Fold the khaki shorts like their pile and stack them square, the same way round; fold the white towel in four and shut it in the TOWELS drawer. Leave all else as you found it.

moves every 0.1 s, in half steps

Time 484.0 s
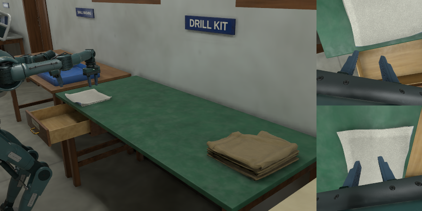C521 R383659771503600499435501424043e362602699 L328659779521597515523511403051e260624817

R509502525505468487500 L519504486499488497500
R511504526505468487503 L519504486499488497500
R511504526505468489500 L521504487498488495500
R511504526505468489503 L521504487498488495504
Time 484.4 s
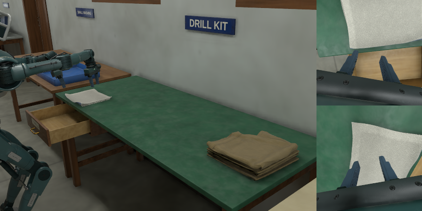C521 R385660777511599505456509411049e360602702 L332659777522596516532509406055e265625814

R508502527505468487500 L519504486499488497500
R509502525505470487503 L519504486499486497500
R511502526505470487500 L521504487499486497500
R509504525505468489500 L521504487498488495504
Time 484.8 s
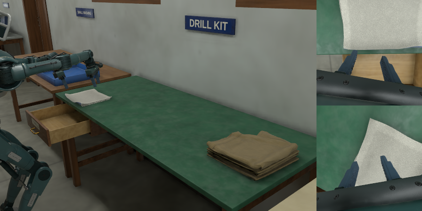C521 R387660782518598511476515404052e359603703 L336660774522596517540507409055e269626811

R504506521503468488500 L517506490498490495500
R498508519498468488504 L517510492499492497500
R499510517497470488500 L517510492499492497500
R499510517497470488500 L517510492499492497500
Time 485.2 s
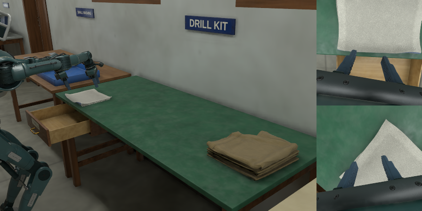C521 R388662787524596516504515401056e358604705 L340662772524595518547505412059e272627809

R497510516497468488500 L517512492499492497500
R497510516495468487504 L516512494499492497504
R497510516496468490500 L516512494499492497500
R497510516496470490500 L515512491499492497505
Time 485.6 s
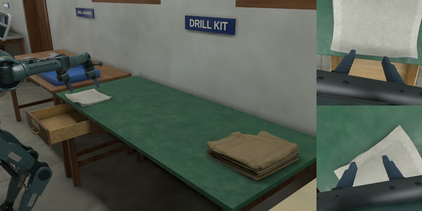C521 R387664790528594519527511404060e356605707 L343665771524595519552503415063e274629806

R499510517497470488500 L515512491499492497500
R499510517497468488505 L516510494499492497500
R497510516497468488500 L516510494497492497500
R497510516497470488500 L516512494497492497500
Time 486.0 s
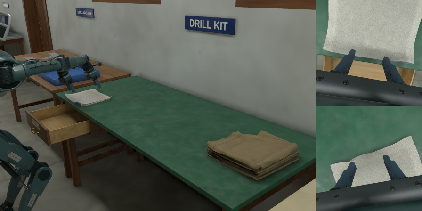C521 R387666794532592523549505413065e356606708 L347667769525595519558501418064e277630804

R498508514498476490500 L514510493499494497500
R500506511498484495500 L509506495501494498500
R500502504497492497500
hold
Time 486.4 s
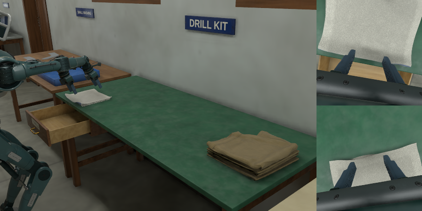C521 R387668796534591525561500420065e355607709 L349669768526595520561500421064e278631802

L500500500
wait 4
L499500497
hold
hold
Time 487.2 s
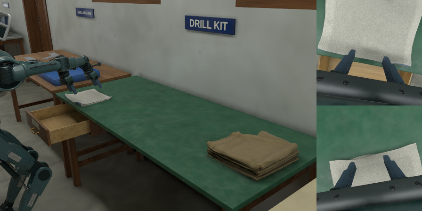C521 R386667796534591525560500420065e354607709 L349669768526595520561500421064e278631802

hold
R500512500502498501500 L502512501
R498526499 L503526503
R498544499 L503540503
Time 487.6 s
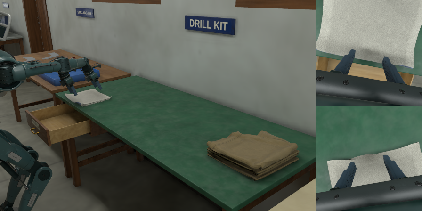C521 R386671796533591526561501421065e355608709 L349672768526595520561500421064e278632802

R499550502 L503548503
R499544502 L503544503
R500532500 L503532503
R500516500 L501518503
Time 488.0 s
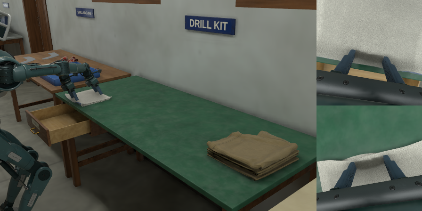C521 R386680796533591526561501421065e353614710 L350681769526595520561500421064e276636801

R500504500 L500506500
R500500500
hold
hold
R502504501 L502502501
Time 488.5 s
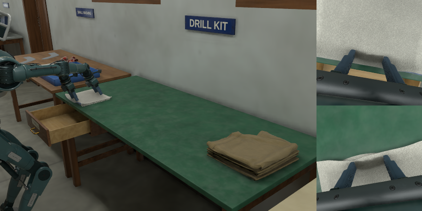C521 R386680796533591526561501421065e353614710 L350681769526595520561500421064e276637801

L502506501
R502506501 L501508503
L501508503
L503510503
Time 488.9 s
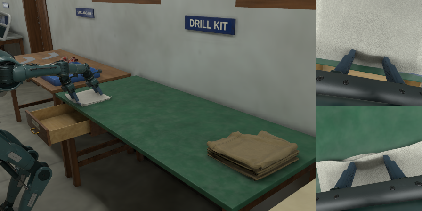C521 R386680796533591526561501421065e353614710 L350682769526594520561500421064e276637801

R502506501 L504510502
L502510501
R501508503500500500494 L502508501498500499495
hold
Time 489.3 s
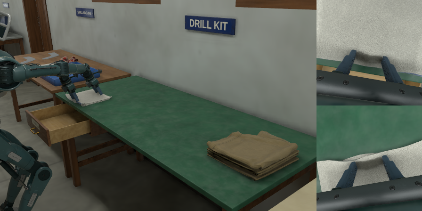C521 R387681797533590526561501421060e353615711 L350682769526594520561500421060e276637800

hold
R502508501 L500510500
R502508501500500500494 L500510500499500502494
hold
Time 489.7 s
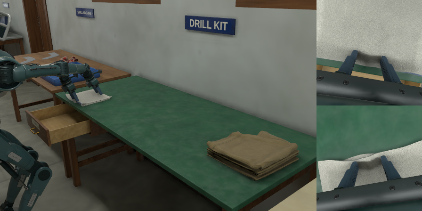C521 R387681797534590527561500421054e352615711 L350682769526595520561500421054e276637800

hold
R500510500
R500510500499500502494 L500510500500500500494
hold
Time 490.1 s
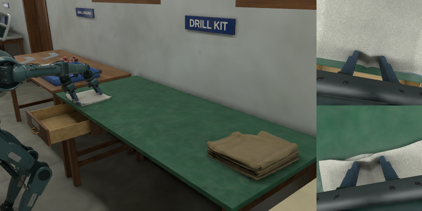C521 R387681797534590527561501421049e352615711 L350682769526594520561500421049e276637800

R500510500500500500494 L500510500499500502494
hold
R500510500499500502494 L500510500498500499494
hold
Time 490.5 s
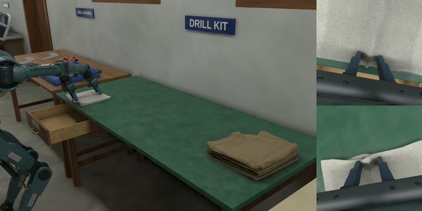C521 R387681797534590527561501421038e352615711 L350682769527594520561500421038e276638800

R500510500499500502494 L499510502499500502494
hold
R500512500500500500494 L500510500499500502493
hold
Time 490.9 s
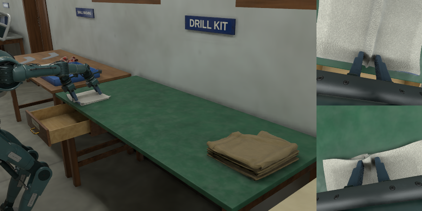C521 R387681797534590527561500421027e352615711 L350682769526594520561500421027e276637800

R500510500499500502493 L500512500499500502493
hold
R499512502499500502493 L500510500499502502493
hold
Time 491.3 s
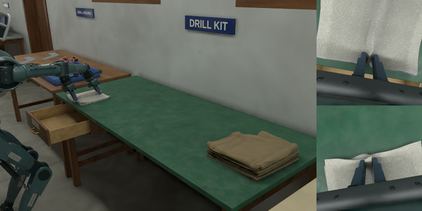C521 R387681797534590527561500421017e352615711 L351682769526594520560500420016e276637800

R497510501499500502492 L500512500500500500494
hold
R499512502500500500493 L497512501499500502494
hold
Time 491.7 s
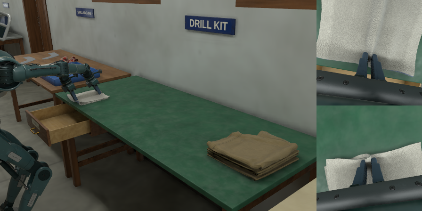C521 R387681797534590527561500421012e352615711 L351682769527594520561500420009e276638800

R500510500499498502494 L497512501499500502495
R500510500499500502494 L500512500499500502495
R500512500499500502494
L497512501
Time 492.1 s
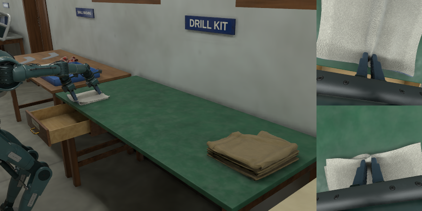C521 R387680797534590526561500421012e352615711 L351682769527594520561500421008e276638800

hold
R497510501500500500500
hold
R500512500
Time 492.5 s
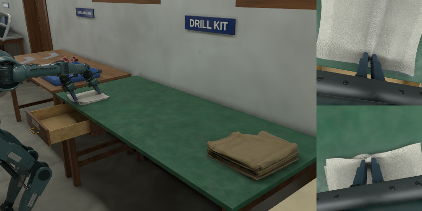C521 R387680797534590527561500421012e352615711 L351682769527594520561500421008e276638800

hold
hold
R500500500499500502500 L499502502498500504500
R500490500498500504500 L499490502
R500474500498500504500 L500472500498500506500
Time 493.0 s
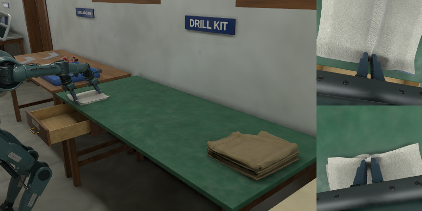C521 R387679797532591526561501421011e353614711 L350681769525595519561500421008e276637801

R499458502497502503500 L501456498498500506500
R502450501496502505500 L500448500498500504500
R502452501496500505500 L500450500498500504500
R500452500497500503500 L500450500498500506500
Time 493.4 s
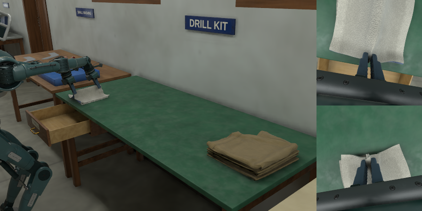C521 R387670797530592524561500421011e352609711 L351671769523596518561500421008e278632801

R498452499497502503500 L500452500498500506500
R498450499496502505500 L498452499497500503500
R496452498495500507500 L495452496497500503500e509468504
R494452498495500507500 L495450496498500506500e508460506
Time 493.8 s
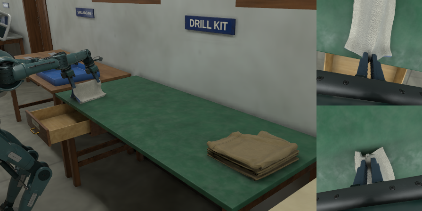C521 R386658796526594520561500421011e351604713 L350659769519597515561500421008e281627801

R495452496495500507500 L496452498498500506500e511452505
R497452497496500505500 L494452498498500506500e508446508
R495454496496500505500 L494454498498500504500e506444507
R494460498496500505500 L497462497498500504500e502454505
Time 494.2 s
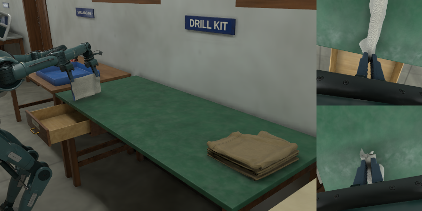C521 R385647796523596517561500421011e348599715 L349648768516598513561501421008e282616802

R496472498 L498472499e501470503
R500486500499500502500 L498486499e499486502
hold
R500502500
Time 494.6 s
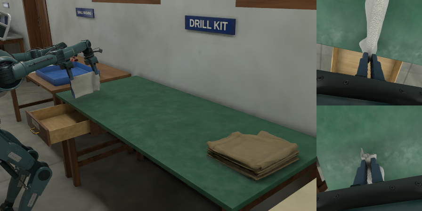C521 R385645796521596517561500421011e347597716 L349646768515598513561501421008e283611803

hold
L500500500
hold
hold
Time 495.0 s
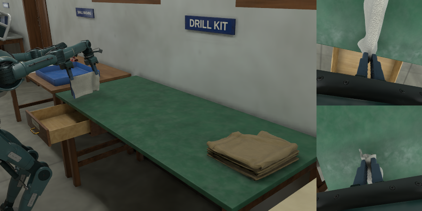C521 R385645796521596517561500421011e347597716 L349646768515598513561501421008e283611803

hold
hold
hold
hold
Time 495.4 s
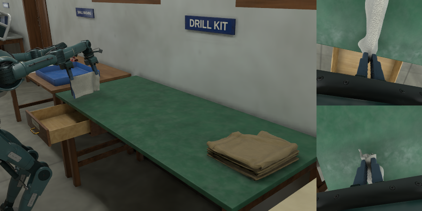C521 R385645795521596517561500421011e347597716 L349646768515598513561501421008e283611803

hold
hold
hold
hold
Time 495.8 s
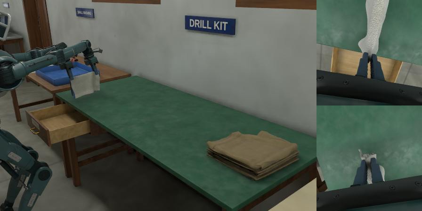C521 R385645795521596517561500421011e347597716 L349646768515598513561501421008e283611803

hold
hold
hold
hold
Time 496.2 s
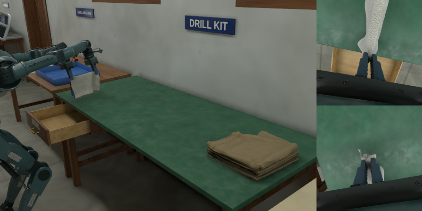C521 R385645795521596517561500421011e347597716 L349646768515598513561501421008e283611803

hold
hold
hold
hold
hold
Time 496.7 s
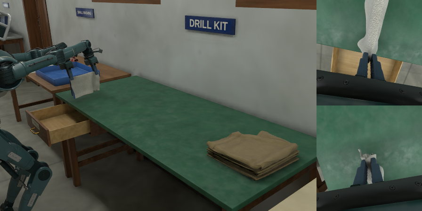C521 R385645795521596517561500421011e347597716 L349646768515598513561501421008e283611803

hold
hold
hold
hold
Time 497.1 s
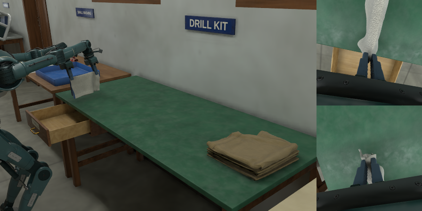C521 R385645795521596517561500421011e347597716 L349646768515598513561501421008e283611803

hold
hold
R499500493500506500500 L496500500500504500500
R497498486499510502500 L491498501500510500500e492490509
R495498476499514502500 L486498498499514502500e487480514
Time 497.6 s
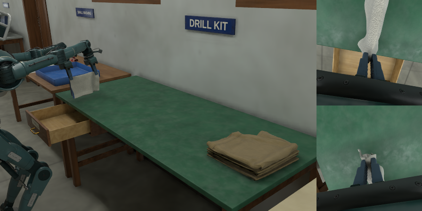C521 R385644794521596516557501418011e349597714 L348646768516598512557501418008e282611804

R493498471499520502500 L481496498499518502500e484482517
R492498468499522502500 L478496500500522500500
R491496470499522502500 L477496499500522500500
R492498468499520502500 L477496497499520502500
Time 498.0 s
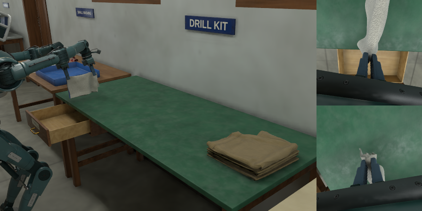C521 R383644787523597512543501410011e355595708 L343645768517598509544501410008e278609807

R492500468499520502500 L479498498499522502500
R494498469499522502500 L478498500500522500500
R493498471499522502500 L478498500500520500500
R490498467499520502500 L479498498502520501500
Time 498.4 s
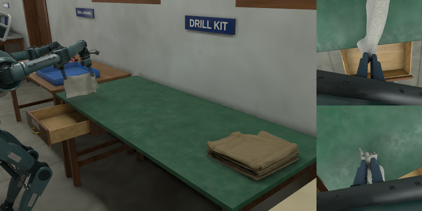C521 R381644780523597508528501404011e359593702 L338644767518598506529501404008e275609810

R488498467501520503500 L481498498501522503500
R486498466501522503500 L481500498501522503500
R485500468501522503500 L482500501502522501500
R485500468501520503500 L485500500502522501500
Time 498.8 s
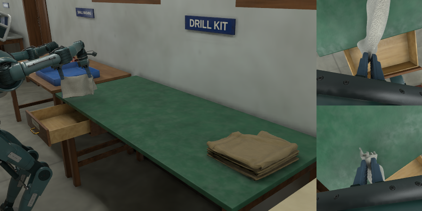C521 R378644773523597506513503401011e362592695 L334644767518598505513503401008e272610812

R484500467503520503500 L485500500502520501500
R484500467503522503500 L483500499504520502500
R485500468501520503500 L483500499504522502500
R485500468501520503500 L483500499502522501500
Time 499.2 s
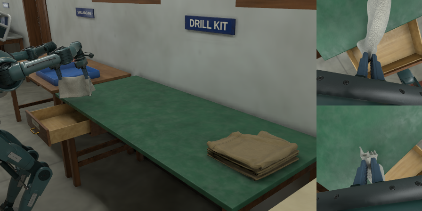C521 R375644767522597504500505400010e365591689 L331644767518598505500505400008e270610814

R484500465501522503500 L483500499502520501500
R484498465503522503500 L483500499502520501500
R484498467503520503500 L485500500504522502500
R481500468503520503500 L487500499504522502500
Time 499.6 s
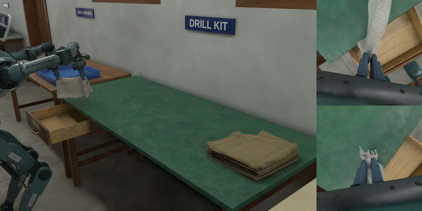C521 R371644758520598503482507402010e368590682 L327644767517598503482507402008e267610815

R479502467504520502500 L488500497504520502500
R477502466504520502500 L489502495504520502500
R476502466503520503500 L489502495506522502500e497494503
R476502466505522504500 L488502497506522502500e497490501
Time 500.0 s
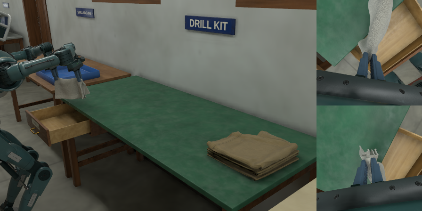C521 R366644751519598503467509406010e369590676 L325645766517599504467510406008e267610816

R477502466505522504500 L488502497504520502500
R477504466503520503500 L489504495504520502500
R477504466503520503500 L491504496504520502500
R477502466506520502500 L491500496506520502500
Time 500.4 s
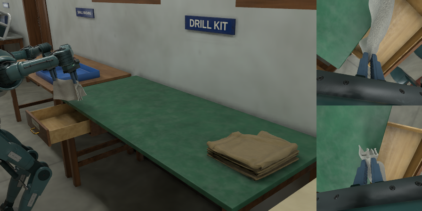C521 R362645743517598504453512413010e371589669 L322645765516599505453512412008e266609816

R477502466506520502500 L489502495506522502500
R477504468506520502500 L492504494506522502500
R476508470505520504500 L495508496506520502500
R473510471505520504500 L495510496506520502500
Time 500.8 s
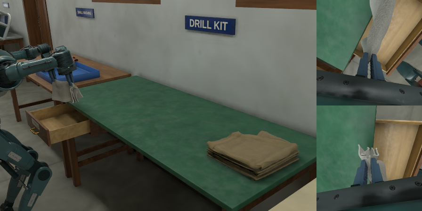C521 R357646737516598506441514420010e372590663 L321646764515599506441514420007e266609816

R473510471505520504500 L495510496506520502500
R473510471507520503500 L495510496506520502500
R475510472507520503500 L496510494506520502500
R475510472507520505500e498500475 L496510494506520502500
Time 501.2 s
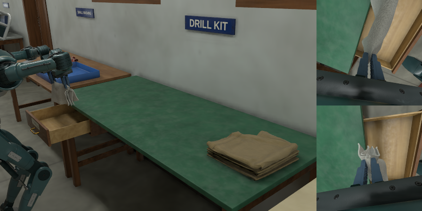C521 R351648730515599509428517432010e372591657 L320649763514599508429516432007e267610815

R475508472505518504500 L495510496506520502500
R479508478506514502500 L497508497506516502500
R485504485504512502500 L499504497504512502500
hold
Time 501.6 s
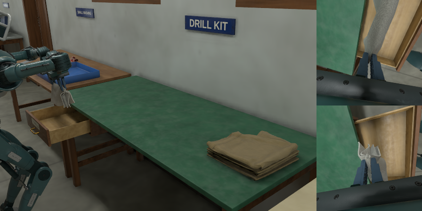C521 R346650726514599510422517440010e372591653 L319650762513599510422517440007e268610815

R499500497 L500502500
hold
hold
hold
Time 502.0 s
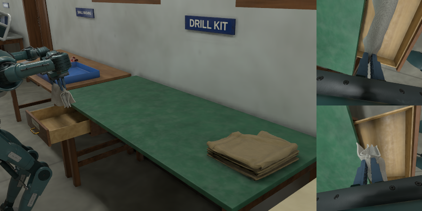C521 R347650726514599510422517440010e372591653 L319651762513599510422517440007e268610815

hold
hold
hold
hold
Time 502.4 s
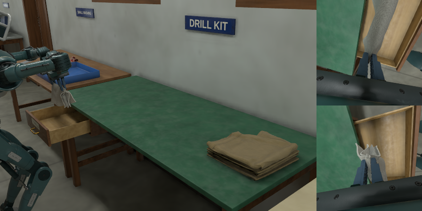C521 R347650726514599510422517440010e372591653 L319651762513599510422517440007e268610815

hold
hold
hold
hold
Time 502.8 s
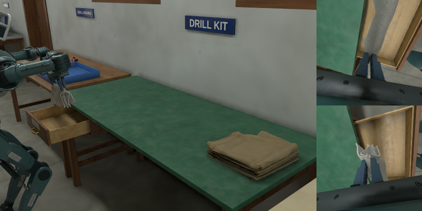C521 R347650726514599510422517440010e372591653 L319651762513599510422517440007e268610815

hold
hold
hold
hold
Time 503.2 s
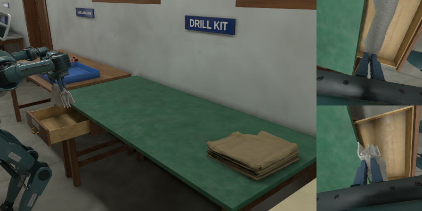C521 R347650726514599510422517440010e372591653 L319651762513599510422517440007e268610815

hold
hold
hold
hold
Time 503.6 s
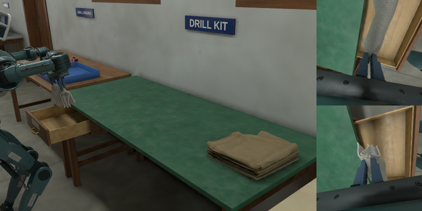C521 R347650726514599510422517440010e372591653 L319651762513599510422517440007e268610815

hold
hold
hold
hold
